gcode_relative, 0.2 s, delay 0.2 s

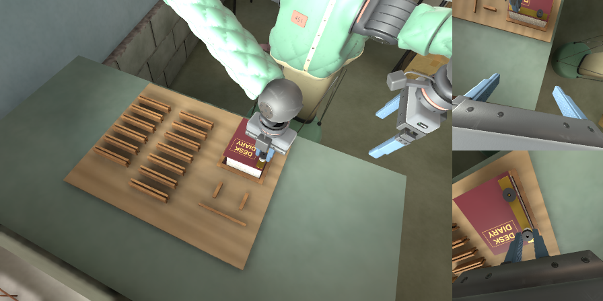R 723 149 937, 0 0 -100, -2 100 0, 21. L 605 356 1074, 5 -24 -97, -98 -19 0, 110. Base. Camera 1087 260 1530, -45 -29 -85, -57 82 2

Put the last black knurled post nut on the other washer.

T1 G91 G1 X0.5 Y-0.1 Z-2.3 A-0.1 B0.1 C-6.8 S0.3
